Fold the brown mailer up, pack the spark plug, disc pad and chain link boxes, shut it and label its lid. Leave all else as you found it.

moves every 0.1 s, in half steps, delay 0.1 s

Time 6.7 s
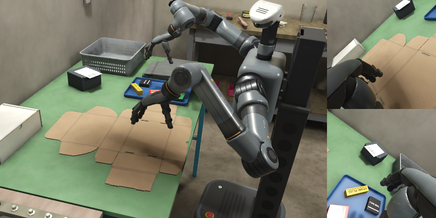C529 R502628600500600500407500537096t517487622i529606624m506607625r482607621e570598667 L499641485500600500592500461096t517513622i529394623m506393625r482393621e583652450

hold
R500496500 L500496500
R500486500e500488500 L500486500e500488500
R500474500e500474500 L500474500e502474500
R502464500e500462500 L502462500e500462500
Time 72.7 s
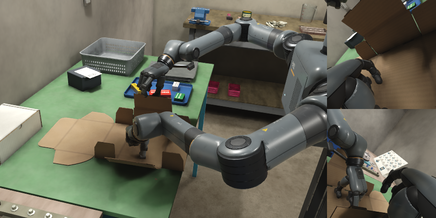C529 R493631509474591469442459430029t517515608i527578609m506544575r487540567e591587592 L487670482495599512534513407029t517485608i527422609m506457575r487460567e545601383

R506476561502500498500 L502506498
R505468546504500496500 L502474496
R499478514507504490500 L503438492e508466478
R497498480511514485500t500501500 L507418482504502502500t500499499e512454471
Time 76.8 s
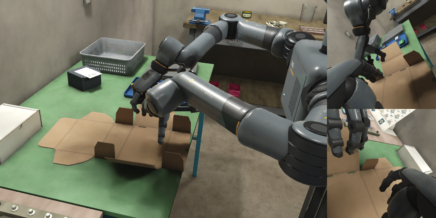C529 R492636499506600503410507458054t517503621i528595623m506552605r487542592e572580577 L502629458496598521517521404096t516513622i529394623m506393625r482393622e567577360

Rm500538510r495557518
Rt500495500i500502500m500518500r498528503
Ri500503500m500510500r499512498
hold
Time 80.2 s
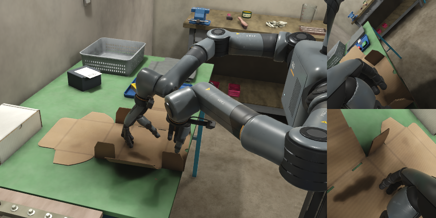C529 R491661486542591498410542504086t517494624i528596625m506597624r483599621e556590550 L519644456489599502483500401032t517477624i526429625m506429624r485429621e566580360

hold
Ri501507499
Rm500504500 L498518500502500506500t500494500i499506500m500504500r500505500
R504514500 L498546500503500516500e511502493
Ri501507498m500504500 L498558500504500522500i499506500m500504500
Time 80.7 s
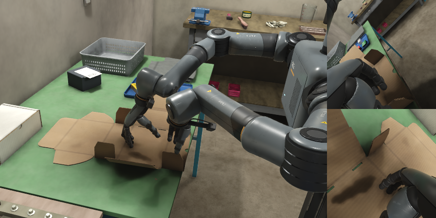C529 R491661486542591498410542504087t517494624i528597625m506598625r483599621e556590550 L519646456486599502483500401027t517475624i525432625m506430624r485431621e567581360

Ri501507498 L496552502505500520500t500496500i499506500m500504500r500505500
Ri501508498 L494540502503500514500t500496500i499506500m500504500
L494528502501500510500t500496500i499506500m500504500r500505500
Ri501508498m500504500 L494518502501500508500t500495500i499506500m500504501r500505500
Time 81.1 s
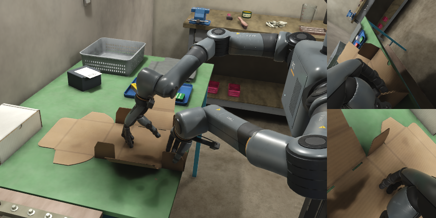C529 R491661486542591499410542504087t517494624i528597625m506599624r483599621e556590550 L519656457473596504483500401015t517469624i525439625m506435624r486437621e568583358

L496514500502500504500t500495500i499506500m500504501r500505500
Ri501508497 L496510500t500495500i499507500m500505500r500505500
Lt500495499m500506499r500505500
Ri501508497 Lt500495500i500504499m500506499r500505500
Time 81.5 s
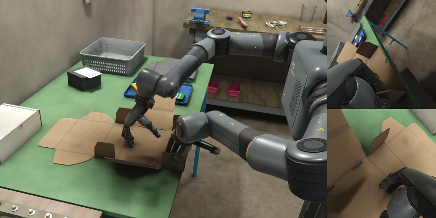C529 R491661486542591499410542504088t517494624i528598625m506599624r483599621e556590550 L518659457470595505483500401004t517464624i524446626m506441625r487443621e569585358

Ri501508498 Lt499500500m500505500r500505500
Lm500505500
R502514500498500494500 Lt500494498i500506498m500500499r500505500
L490498499499500492500t502484495i499510497m500501499r500505500
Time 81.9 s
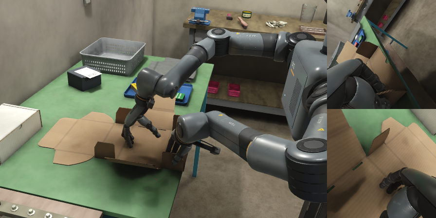C529 R491661486543590499410543504088t517494624i528599624m506599624r483599621e556590550 L518659457470595505483500401001t517465624i524447625m506447625r487448621e569585358

L480492501496500478500t503476491i499514495m500503498
L474488504494500466500t503474490i499515494m500504498r500505498
Rm500503501 L473490508495500462500i499516494m500504498r500506497
Ri501505499 L471492508493500461500
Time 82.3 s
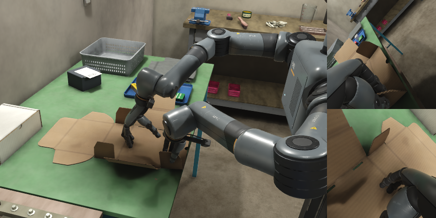C529 R491661486543590498410543504089t517494624i528600624m506600624r483599621e556590550 L516657457488599502483500401000t517463624i524449625m506448623r487449622e564585361

Rm500502501 L471492508493500461500
L469494510493500461500i499513494r500505498
Ri500503500 L467496510493500461500
Ri500502500 L467498510495500462500
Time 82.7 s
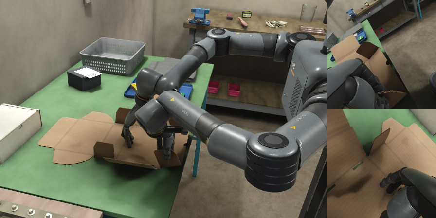C529 R491660486542591498409542504090t517494624i529601624m506600625r483599621e556590550 L512655458516599497482500402000t517463624i524450625m506448623r487450621e554590370

Ri500502499m500501501 L469502510495498462500
Ri500502499 L467504510493498463500e460516561
L467508508492500465500e463514564
Ri500501499 L471510508496500476500
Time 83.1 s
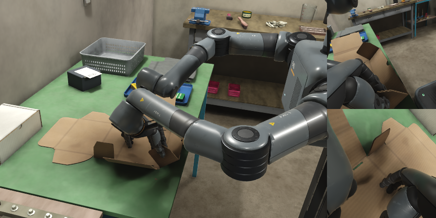C529 R491660486542591498409542504089t517494624i529601625m506600625r483599621e556590550 L506654460545589492482500402000t517463624i524449625m506448623r487449622e543595385

Rm500501500 L475510508497498488500
Ri500500499 L480510505t504475489r501508496
hold
Ri500499501
